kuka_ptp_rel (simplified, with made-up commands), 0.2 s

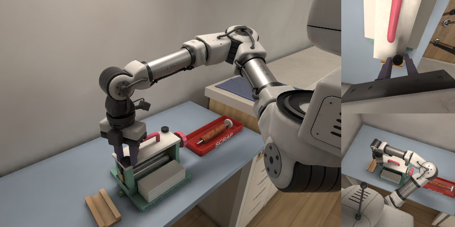R joints 41 110 -88 125 -72 81 147, 596 158 152, 0 0 -100, -90 -44 0, 34. Torso joints 658. Base. Camera 182 360 555, 65 -57 -50, -66 -75 0

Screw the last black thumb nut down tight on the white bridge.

PTP_REL {A1 0.09, A2 -3.25, A3 1.80, A4 0.15, A5 -1.66, A6 2.84, A7 -23.97}
